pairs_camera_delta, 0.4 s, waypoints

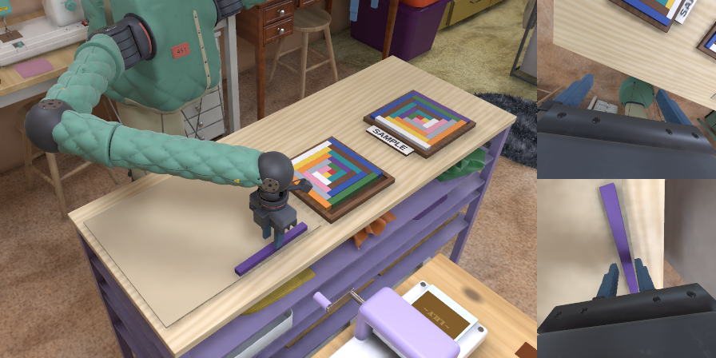R 9 140 1232, 0 74 67, 67 50 -55, 29. L 294 -518 1599, 0 74 67, -64 52 -57, 110. Camera 983, 0 -74 -67

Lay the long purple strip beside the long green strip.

R: position x=-1 y=+14 z=+13 rotation rx=+0.1 ry=+0.4 rz=+0.6 | L: position x=+0 y=+0 z=+0 rotation rx=+0.2 ry=+0.0 rz=+0.0
